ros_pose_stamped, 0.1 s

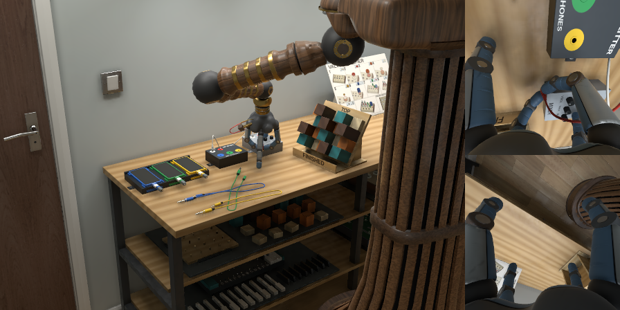R 411 -497 283, 0 0 -100, 0 100 0, 195, tips 0 -110 179, 109 0 179, 0 109 179, -109 0 179. L 625 245 37, 13 -8 -99, 52 85 0, 3, tips 0 10 162, 121 0 175, -4 -12 162, -124 0 173. Base. Camera -1332 1165 938, 85 -34 -39, -38 -93 -1
right_pose: {position: {x: 0.4114, y: -0.4967, z: 0.2829}, orientation: {x: 0.000, y: -1.000, z: 0.000, w: 0.001}}
right_gripper: {position: 0.1954}
right_thumb: {thumb_x: 0.0000, thumb_y: -0.1096, thumb_z: 0.1789}
right_index: {index_x: 0.1095, index_y: 0.0000, index_z: 0.1790}
right_middle: {middle_x: 0.0000, middle_y: 0.1094, middle_z: 0.1790}
right_ring: {ring_x: -0.1094, ring_y: 0.0000, ring_z: 0.1790}
left_pose: {position: {x: 0.6245, y: 0.2447, z: 0.0371}, orientation: {x: 0.269, y: 0.960, z: -0.019, w: 0.074}}
left_gripper: {position: 0.0031}
left_thumb: {thumb_x: 0.0000, thumb_y: 0.0103, thumb_z: 0.1623}
left_index: {index_x: 0.1208, index_y: 0.0000, index_z: 0.1752}
left_middle: {middle_x: -0.0037, middle_y: -0.0123, middle_z: 0.1625}
left_ring: {ring_x: -0.1236, ring_y: 0.0001, ring_z: 0.1732}
base: {forward: 0.0000, left: 0.0000, turn_left: 0.000}

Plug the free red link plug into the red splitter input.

right_pose: {position: {x: 0.4113, y: -0.4966, z: 0.2830}, orientation: {x: 0.000, y: -1.000, z: 0.000, w: 0.001}}
right_index: {index_x: 0.1094, index_y: 0.0000, index_z: 0.1790}
left_pose: {position: {x: 0.6236, y: 0.2449, z: 0.0445}, orientation: {x: 0.269, y: 0.960, z: -0.019, w: 0.073}}
left_gripper: {position: 0.0000}
left_thumb: {thumb_x: 0.0010, thumb_y: -0.0034, thumb_z: 0.1509}
left_index: {index_x: 0.1190, index_y: 0.0000, index_z: 0.1761}
left_middle: {middle_x: -0.0015, middle_y: 0.0107, middle_z: 0.1425}
left_ring: {ring_x: -0.1166, ring_y: 0.0001, ring_z: 0.1772}
base: {forward: -0.0002, left: 0.0001, turn_left: 0.000}
